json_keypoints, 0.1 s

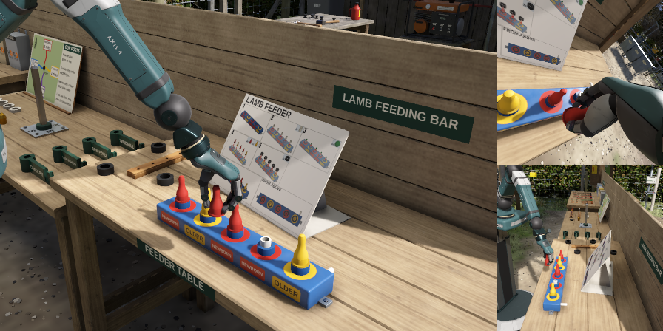R 559 -262 158, -10 6 -99, 87 -49 -11, 25, tips 15 23 125, 23 62 126, 6 62 126. Base. Camera 168 -1169 698, 42 81 -41, 89 -45 1
{"arm": {"points": [570.9, -268.6, 276.9, 540.2, -250.8, 160.2, 578.7, -272.5, 155.2], "thumb": [14.7, 22.6, 124.7], "index": [23.4, 62.1, 125.6], "middle": [6.2, 62.1, 125.5]}, "base": [0.0, 0.0, 0.000]}

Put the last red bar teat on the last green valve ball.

{"arm": {"points": [609.6, -306.4, 282.9, 586.4, -292.4, 165.1, 611.8, -307.4, 162.0], "thumb": [14.7, 37.7, 121.6], "index": [22.4, 55.5, 123.6], "middle": [5.9, 54.1, 122.5]}, "base": [-0.1, 0.0, 0.001]}
